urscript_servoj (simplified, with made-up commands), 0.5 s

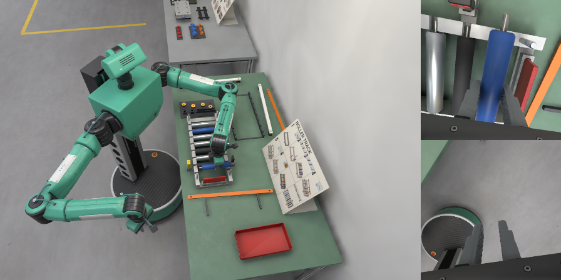R joints 95 80 -83 109 -85 100 -149, 489 -479 192, 0 0 -100, -2 -100 0, 22. L joints 85 17 -85 90 86 -94 111, 588 -4 105, 0 0 -100, 62 -79 0, 29. Torso joints 603. Base. Camera 908 -717 1350, -28 54 -80, 87 49 3
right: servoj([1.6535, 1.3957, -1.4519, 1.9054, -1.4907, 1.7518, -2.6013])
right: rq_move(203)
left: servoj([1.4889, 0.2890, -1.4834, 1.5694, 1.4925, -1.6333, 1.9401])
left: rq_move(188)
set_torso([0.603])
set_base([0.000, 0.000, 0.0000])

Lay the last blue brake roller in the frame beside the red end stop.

left: servoj([1.4237, 0.2722, -1.5205, 1.5970, 1.4226, -1.5820, 1.9855])
left: rq_move(255)
set_base([0.000, 0.000, 0.0004])
